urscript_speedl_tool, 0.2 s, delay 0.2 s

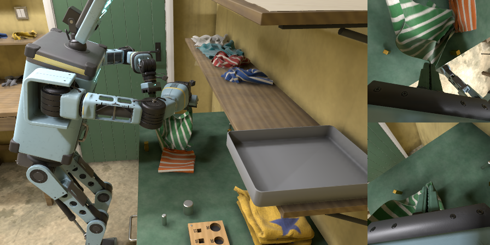R 30 664 1400, 18 78 60, 96 0 -28, 2. L -153 643 1394, 15 91 -39, -51 -27 -82, 2. Base. Camera 1600, 0 47 88, 100 0 0

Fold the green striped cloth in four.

speedl(in_tool([0.056, -0.018, -0.099, -0.04, -0.02, 0.11]), a=5) # right
rq_move(255) # right
speedl(in_tool([0.002, 0.008, -0.021, -0.01, 0.00, 0.07]), a=5) # left
rq_move(254) # left
set_base([0.000, 0.000, 0.00])
